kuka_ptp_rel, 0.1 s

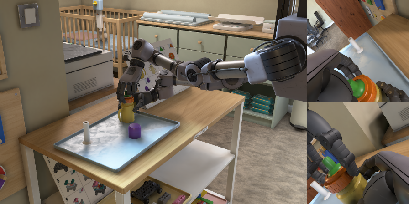R joints 49 -20 38 61 -51 0, 658 182 63, -23 93 -28, 97 24 0, 51, tips 15 15 124, 24 81 125, 5 81 125, -14 80 122, -34 75 110. L joints 64 -18 30 -44 -108 104, 659 186 115, 0 0 -100, 11 -99 0, 55, tips 15 -11 124, 24 -82 126, 5 -81 125, -11 -40 66, -27 -38 59. Torso joints 402. Base. Camera -207 1194 631, 54 -75 -38, -81 -59 1

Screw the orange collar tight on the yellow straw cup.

R: GRIP(35.7)
L: GRIP(38.9)
L: SET_thumb({thumb_x -0.1, thumb_y 4.7, thumb_z 0.0})
L: SET_index({index_x -0.3, index_y 3.7, index_z 0.0})
L: SET_middle({middle_x 0.0, middle_y 3.3, middle_z 0.0})
